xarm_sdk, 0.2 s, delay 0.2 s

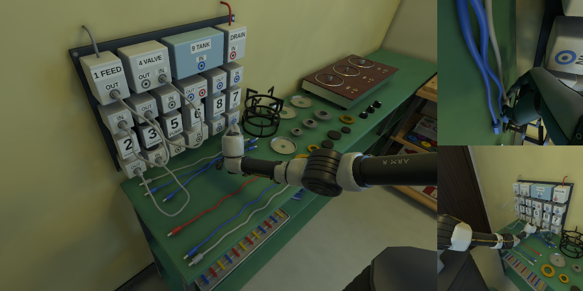R 445 -654 815, -52 -59 -62, 75 -66 0, 7, tips 14 31 123, 16 63 125, 6 44 73, -10 40 65, -21 39 59. Base. Camera 388 119 1481, 15 -73 -67, -98 -21 1
arm.set_servo_cartesian([444.7, -653.9, 815.3, 179.8, 52.0, 48.2])
arm.set_gripper_position(63)
arm.move_thumb(14.3, 31.1, 123.5)
arm.move_index(15.8, 63.0, 124.6)
arm.move_middle(6.1, 43.6, 73.5)
arm.move_ring(-9.7, 40.1, 65.3)
arm.move_little(-21.2, 39.0, 58.9)
base.move(0.0, 0.0, 0.0)

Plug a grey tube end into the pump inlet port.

arm.set_servo_cartesian([445.0, -654.4, 812.7, 179.9, 52.0, 48.3])
arm.set_gripper_position(145)
arm.move_thumb(15.3, 23.1, 125.5)
arm.move_index(14.8, 66.0, 125.6)
arm.move_middle(6.1, 43.6, 73.8)
arm.move_ring(-9.8, 40.0, 65.8)
arm.move_little(-21.0, 39.1, 59.3)
